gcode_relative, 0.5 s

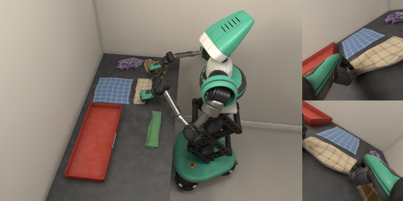R 462 -204 883, 14 18 -97, 99 0 14, 0, tips 15 39 124, 16 54 125, 7 44 65, -10 43 58, -22 41 53. L 480 18 881, 13 -17 -98, -99 0 -13, 0, tips 16 -39 123, 16 -55 124, 7 -45 63, -10 -43 56, -22 -41 51. Base. Camera 272 1253 2229, 9 -67 -74, -99 -13 0

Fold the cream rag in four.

T1 G91 G1 X-20.2 Y0.0 Z-10.2 A0.3 B1.6 C0.0 S0.0
T2 G91 G1 X-17.4 Y-0.3 Z-8.0 A-0.2 B1.5 C0.0 S0.0
